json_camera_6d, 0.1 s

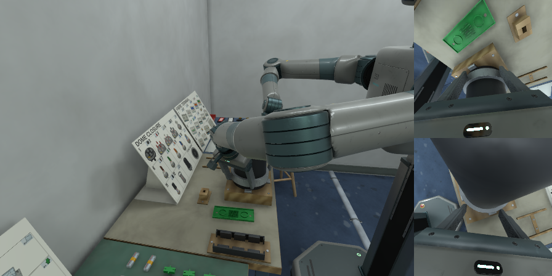R 223 115 966, -22 97 10, -79 -24 56, 97. L 130 166 861, 31 69 66, -78 -21 59, 97. Base. Camera 601, -4 -91 -41
{"right": {"position": [0.223, 0.115, 0.966], "rotation": [-0.573, -0.041, -0.819, -0.790, -0.239, 0.565], "gripper": 0.097}, "left": {"position": [0.130, 0.166, 0.861], "rotation": [-0.546, 0.692, -0.472, -0.780, -0.214, 0.588], "gripper": 0.097}, "base": [0.000, 0.000, 0.000]}

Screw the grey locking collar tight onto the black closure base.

{"right": {"position": [0.236, 0.126, 0.943], "rotation": [-0.793, -0.158, -0.588, -0.517, -0.335, 0.788], "gripper": 0.095}, "left": {"position": [0.118, 0.157, 0.885], "rotation": [-0.759, 0.612, -0.223, -0.506, -0.337, 0.794], "gripper": 0.094}, "base": [0.000, 0.000, 0.000]}
